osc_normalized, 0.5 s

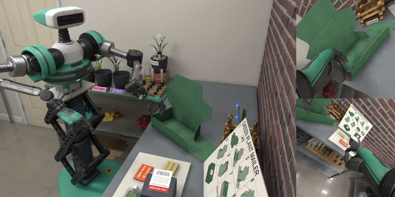R 403 -312 1015, 11 2 -99, 97 21 11, 0, tips 33 78 95, 29 110 121, 6 40 64, -10 38 59, -22 37 55. L 574 81 964, 5 8 -100, -66 -75 -9, 37, tips 15 -21 124, 21 -72 125, 4 -72 125, -13 -73 121, -28 -75 109. Base. Camera 1187 -906 1650, -50 74 -45, 84 54 -4

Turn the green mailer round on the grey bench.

[0.000, 0.000, 0.000, 0.000, 0.000, 0.000, 1.00, 0.000, 0.000, 0.000, 0.000, 0.000, 0.000, 0.000, 0.000, 0.000, 0.000, 0.000, 0.000, 0.000, 0.000, 0.000, 0.069, -0.069, -0.027, 0.010, -0.020, 0.266, 0.23, 0.000, 0.000, 0.000, 0.000, 0.000, 0.000, 0.000, 0.000, 0.000, 0.000, 0.000, 0.000, 0.000, 0.000, 0.000, 0.000, 0.000, 0.000]
